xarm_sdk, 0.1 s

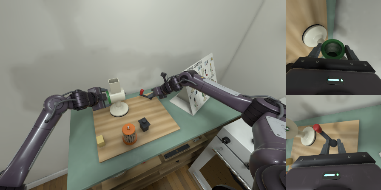R 656 -250 90, 52 44 -74, 27 -90 -34, 25. L 668 23 143, 64 -45 -62, 71 6 70, 78. Base. Camera 138 -27 597, 71 -23 -66, -30 -95 0
right.set_servo_cartesian([655.8, -250.4, 89.8, -155.0, -35.5, 1.3])
right.set_gripper_position(190)
left.set_servo_cartesian([667.8, 23.2, 142.7, 131.4, 21.1, 72.7])
left.set_gripper_position(601)
base.move(0.0, 0.0, 0.0)

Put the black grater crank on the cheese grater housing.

right.set_servo_cartesian([632.9, -224.2, 101.1, -136.7, -27.3, -12.8])
right.set_gripper_position(0)
left.set_servo_cartesian([667.3, 23.1, 142.8, 131.5, 21.2, 72.6])
left.set_gripper_position(524)
base.move(-0.1, -0.1, 0.0)
